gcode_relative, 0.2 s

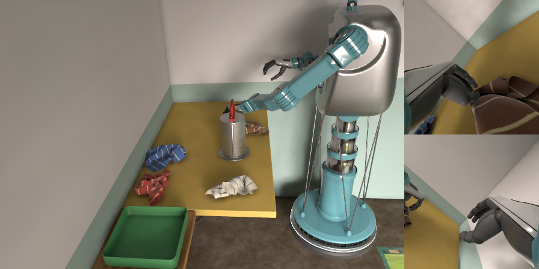R 406 -204 220, 66 12 -74, 73 14 67, 37, tips 15 21 124, 21 73 125, 4 73 125. L 573 37 46, 34 -6 -94, -86 38 -34, 10, tips 15 -34 124, 21 -59 125, 4 -59 125. Base. Camera 156 1593 865, 31 -82 -48, -95 -31 -8

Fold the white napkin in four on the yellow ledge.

T1 G91 G1 X0.0 Y0.0 Z0.0 A0.0 B0.0 C0.0 S37.6
T2 G91 G1 X0.1 Y0.1 Z2.0 A0.0 B0.0 C0.0 S24.1
T2 M100 (thumb) -0.4 8.5 -0.8
T2 M100 (index) 0.0 -8.6 0.0
T2 M100 (middle) -0.1 -9.4 -0.1
